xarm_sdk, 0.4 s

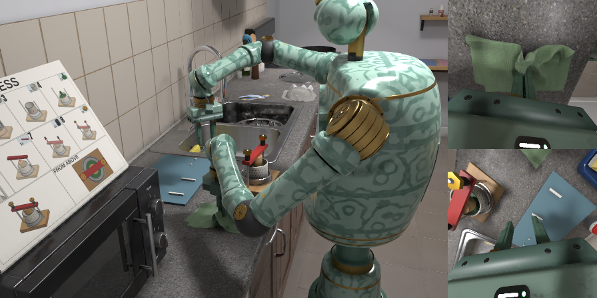R 485 -188 186, 0 0 -100, 78 62 0, 38. L 392 10 30, 0 1 -100, -95 32 0, 2. Base. Camera 128 1126 726, 20 -90 -39, -98 -21 -4
right.set_servo_cartesian([485.5, -187.6, 185.5, -179.9, -0.2, 128.3])
right.set_gripper_position(297)
left.set_servo_cartesian([392.0, 9.7, 29.9, -179.9, 0.4, -108.8])
left.set_gripper_position(16)
base.move(0.0, 0.0, 0.0)

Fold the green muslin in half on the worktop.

right.set_servo_cartesian([485.6, -187.7, 185.2, -179.9, -0.2, 128.3])
left.set_servo_cartesian([392.8, 9.5, 54.0, -179.5, 0.6, -108.8])
left.set_gripper_position(0)
base.move(0.0, -0.1, 0.0)
